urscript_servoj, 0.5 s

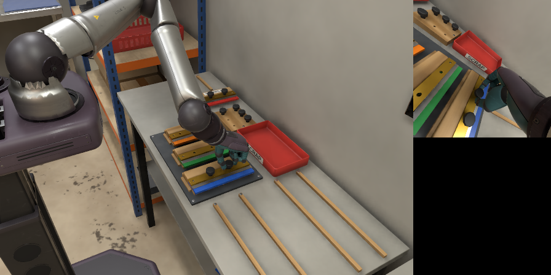R joints -27 82 -56 120 142 67 -114, 465 -119 905, 0 0 -100, 100 0 0, 12, tips 14 27 125, 16 64 125, 6 45 69, -10 42 61, -22 40 56. Torso joints 839. Base. Camera 76 -731 1552, 36 71 -61, 89 -46 0
servoj([-0.4768, 1.4339, -0.9861, 2.0982, 2.4757, 1.1632, -1.9852])
rq_move(222)
set_thumb([0.014, 0.027, 0.125])
set_index([0.016, 0.064, 0.125])
set_middle([0.006, 0.045, 0.069])
set_ring([-0.010, 0.042, 0.061])
set_little([-0.022, 0.040, 0.056])
set_torso([0.839])
set_base([0.000, 0.000, 0.0000])

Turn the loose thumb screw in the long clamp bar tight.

servoj([-0.4785, 1.4325, -0.9862, 2.0984, 2.4748, 1.1614, -1.9832])
rq_move(230)
set_thumb([-0.002, 0.031, 0.125])
set_index([0.031, 0.062, 0.125])
set_middle([0.006, 0.045, 0.068])
set_little([-0.022, 0.040, 0.057])
set_base([0.000, 0.000, 0.0002])
